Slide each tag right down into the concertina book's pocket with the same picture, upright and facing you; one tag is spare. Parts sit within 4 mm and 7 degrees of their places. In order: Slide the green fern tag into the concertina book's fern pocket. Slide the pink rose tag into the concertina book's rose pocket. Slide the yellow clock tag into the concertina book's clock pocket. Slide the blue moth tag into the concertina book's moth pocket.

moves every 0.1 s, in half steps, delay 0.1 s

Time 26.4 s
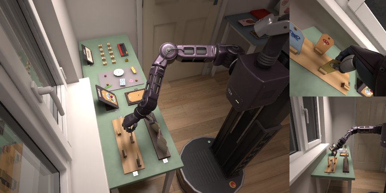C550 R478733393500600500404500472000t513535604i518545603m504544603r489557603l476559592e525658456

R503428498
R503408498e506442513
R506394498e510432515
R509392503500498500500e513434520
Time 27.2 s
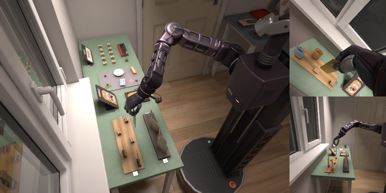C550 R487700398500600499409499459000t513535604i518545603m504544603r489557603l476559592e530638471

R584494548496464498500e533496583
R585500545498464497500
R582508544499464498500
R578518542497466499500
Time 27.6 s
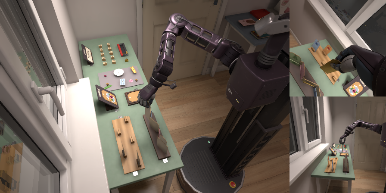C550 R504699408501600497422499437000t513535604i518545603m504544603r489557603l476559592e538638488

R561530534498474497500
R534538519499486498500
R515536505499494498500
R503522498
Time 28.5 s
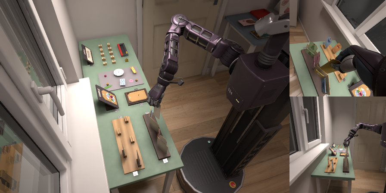C550 R512707413502600495430498428000t513535604i518545603m504544603r489557603l476559592e541644495

hold
hold
R501500497
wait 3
R501512497502504503500
R501526497504506507500
R499536496503506505500e489516491
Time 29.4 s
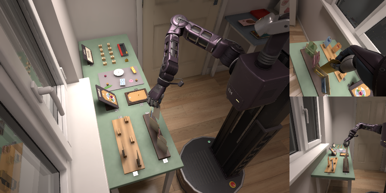C550 R511710413500600497429498430000t513535604i518545603m504544603r489557603l476559592e540646494

R499542496e490518492
R498544494e490522492
R496542493e490524492
R496536493
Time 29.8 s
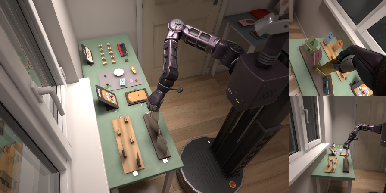C550 R511718412500600497428498431000t513535604i518545603m504544603r489557603l476559592e537650492

R497532495
R501530497
R501530497502500499500
R501534497503500498500
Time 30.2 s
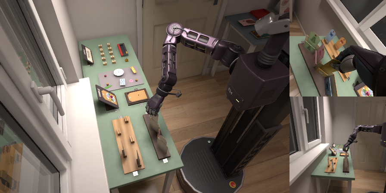C550 R510725411500600498428498431000t513535604i518545603m504544603r489557603l476559592e536654490

R498538497504500495500
R498538497504500495500
R499534496
R501522497502500499500
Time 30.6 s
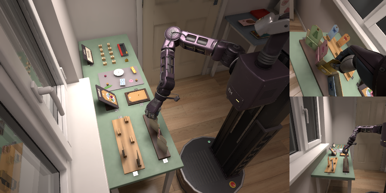C550 R509733411503600500428502431000t513535604i518545603m504544603r489557603l476559592e534658487

R502510499
hold
hold
R502502499t499506498i499494497m499497498
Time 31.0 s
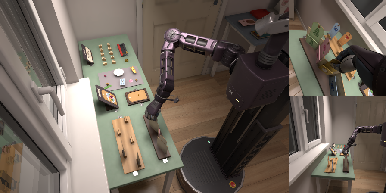C550 R509734411503600500428502431000t513535604i517544603m504543603r489557603l476559592e534659487

Rt499508497m500495497
Rt499511496
Rt499506498i500497499m500498499
Rt500501500i501500500m500500501
R502500499t500498500i501503501m500503501r500502500l500502500
Rt500496500i500505500m500505500r500505500l500505500
R502486499t500490500i500510501m500510501r500507500l500507500
R502464499t500489500i500510501m500509501r500502500l500503500e503468505
R500436493t500492500i500506501m500507501r500497500l500497500
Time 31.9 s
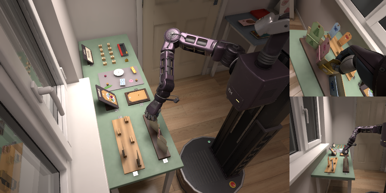C550 R509733411503600500428503431010t513528604i518551604m504551604r489563603l476565592e534657487

R496414483500504500500i499503501m500504501r500494500l500494500
R488420460500510500500
R473450429501518502500
R462478405501526502500e461486401
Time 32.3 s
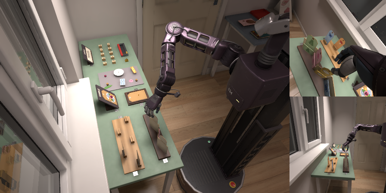C550 R507717406503600500425502434021t513523604i517556605m504556605r489557603l476560592e532648481

R460496395501528502500e463496386
R458500393499528503500
R460502395501528504500
R459502398501528504500
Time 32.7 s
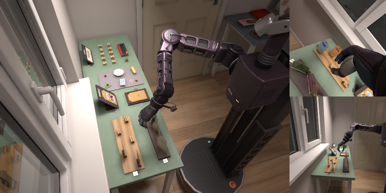C550 R498716385502600500413502450021t513523604i517556605m504556605r489557603l476559592e525648456

R459504398499528503500
R463516404499526503500e507528383
R471538419499522503500e514536397
R478558445499514503500
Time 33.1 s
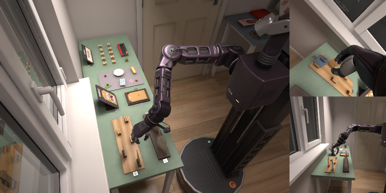C550 R490719364501600501405501468021t513523604i517556605m504556605r489557603l476559592e526654433

R490572473499508503500
R497572495
R499562503
R501542502
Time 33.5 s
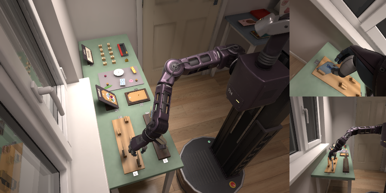C550 R488733359501600500404501473021t513523604i517556605m504556605r489557603l476559592e528665426

R502522499
R502508499
hold
hold
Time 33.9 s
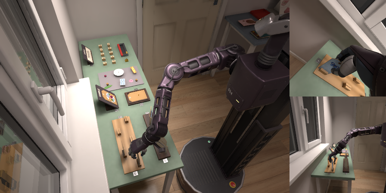C550 R488737359500600500404500473021t513523604i517556605m504556605r489557603l476559592e529667426

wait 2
Rt500505500i501497500m500497500
Ri501495499
Rt500506500m500496500
Rt500506500i500495499m500496500
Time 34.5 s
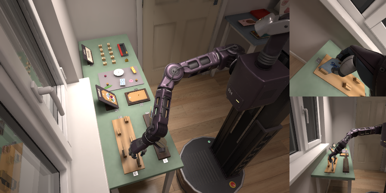C550 R488737359500600500404500473015t513526604i518553605m504554605r489557603l476559592e529667426

Rt501507499i500496499m500496499
Rt501507499i500496499m500495499
Rt501507499i500496499m500495499
Ri500496500m500495499
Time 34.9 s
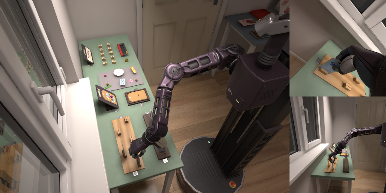C550 R488737359500600500404500473002t514534603i518548603m504549604r489557603l476559592e529667426

Ri499496499m500495498
Rt500505499i499496499m500495498
Rt500508498i499495498m500494497
Rt500510497i499495498m500494497
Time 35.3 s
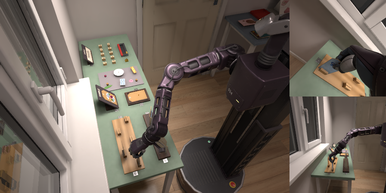C550 R488737359500600500404500473000t514535604i517545603m503545604r489557603l476559592e529667426

Rt500511496i500494498
R503492501t500510496i500494497
R503476501t499509496m501494497
R502456499e496466505
R502440499
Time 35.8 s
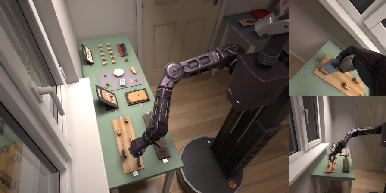C550 R488734359500600500404500473000t513535604i518545603m503545604r489557603l476559592e528663427

R503424498
R503404498
R505394504e498436516
R506392513500502500500e501430523
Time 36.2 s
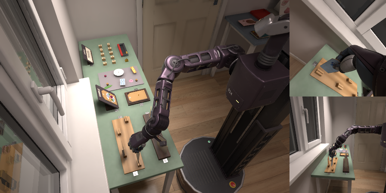C550 R488717359500600500404500473000t513535604i518545603m503544603r489557603l476559592e527652430

R513406534500504500500e500434543
R522432567500510500500
R529462591498512501500
R532484603498514501500e501470595
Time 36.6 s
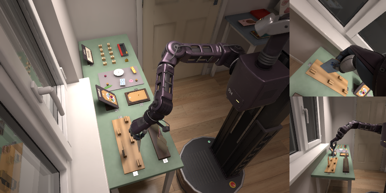C550 R491700369500600500403499477000t513535604i518545603m503544603r489557603l476559592e527641443

R533498608500516500500e509462590
R534502607500516500500e515464588
R536500606500514500500e518476593
R536500606499514498500e521492597
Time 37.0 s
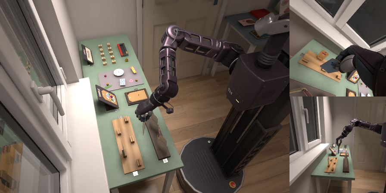C550 R497699391498600498401498488000t513535604i518545603m503544603r489557603l476559592e529634462

R534502607499516498500e528486594
R534502607500516500500e536482587
R534506602500514500500e538494587
R532516596500514500500e537510586
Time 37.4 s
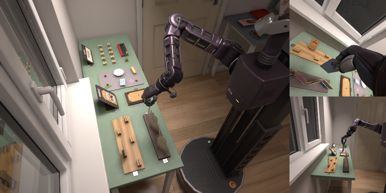C550 R504699413498600497400498498000t513535604i518545603m503544603r489557603l476559592e536632481

R523528576500512500500
R513538542
R506536513
R503520501
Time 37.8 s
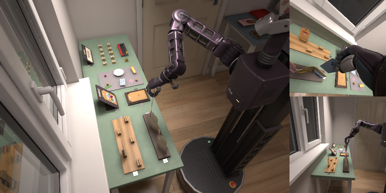C550 R508705427498600497400498504000t513535604i518545603m503544603r489557603l476559592e539637490

R502508499
R502502499
hold
hold
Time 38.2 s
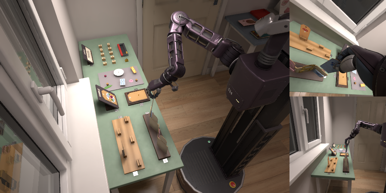C550 R508707427498600497400498504000t513535604i518545603m503544603r489557603l476559592e539638490

R499510496501502494500
R498522494503504491500
R497536495
R498542497
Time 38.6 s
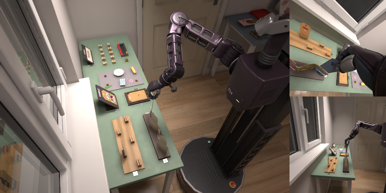C550 R507710426502600498400502506000t513535604i518545603m503544603r489557603l476559592e537639487

R496544501
R494542502e491520494
R496536501
R497530499
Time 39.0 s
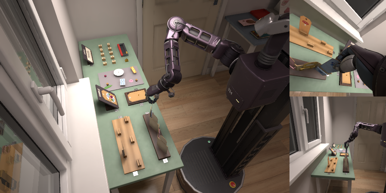C550 R506719426502600498400502506000t513535604i518545603m503544603r489557603l476559592e535644486

R499528498500500500500
R499530498501500497500
R499534498499500496500
R499538498498500494500
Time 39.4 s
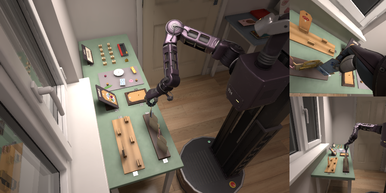C550 R505726426503600499400503506000t513535604i518545603m503544603r489557603l476559592e534648484

R499538498498500494500e497534502
R499534498499500496500e498534504
R500522500
R502510499
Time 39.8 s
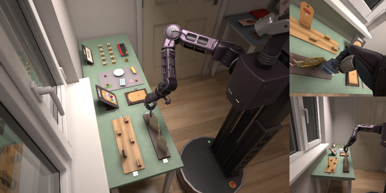C550 R505733426507600498400508506000t513535604i518545603m503544603r489557603l476559592e533654484

R502502499
hold
hold
Rt499502499i500498499m500499499
Rt499500500i500499500m500499500
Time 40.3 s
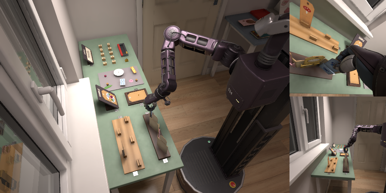C550 R505734427507600498400507506000t513535604i518545603m503544603r489557603l476559592e533654484

Rt500498500i500502500m500502500r500502500l500502500
R502494499t500496500i500504500m500504500r500505500l500505500
R502476499t500490500i500511501m500508500r500508500l500508500
R502452499t500489500i500511502m500510501r500503500l500503500
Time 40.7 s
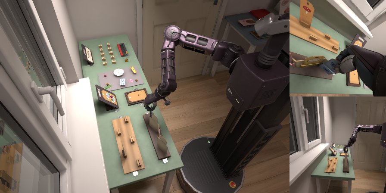C550 R505733427507600498400507506003t513532604i518547603m503547603r489560603l476562592e533653485

R501424502500498500500t500492500i500507502m500508502r500497500l501497500
R501406509500494500500r500494500l501493500e526446528
R496406527501486502500m500502501
R490414540501478504500
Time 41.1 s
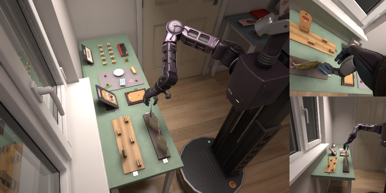C550 R504717428507600498400507503021t513523604i518556605m503556605r489559603l477560592e538644492

R490436540501478504500m500501500
R494458530501484504500e537510550
R495478515502490503500
R498494504501496502500
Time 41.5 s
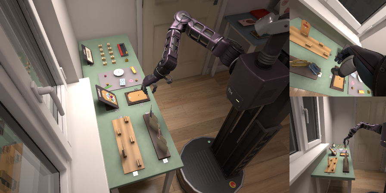C550 R502706436504600499401504490021t513522604i518556605m503557605r489557603l477559592e546644501

R501498497
hold
hold
hold
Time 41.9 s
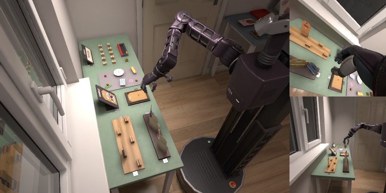C550 R502705436503600499401503489021t513522604i518556605m503557605r489557603l477559592e546644502

hold
hold
hold
hold
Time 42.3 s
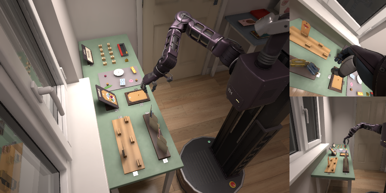C550 R502705436503600499401503489021t513522604i518556605m503557605r489557603l477559592e546644502

hold
hold
hold
hold
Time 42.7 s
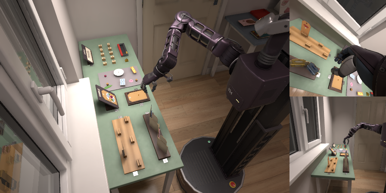C550 R502705436503600499401503489021t513522604i518556605m503557605r489557603l477559592e546644502

done
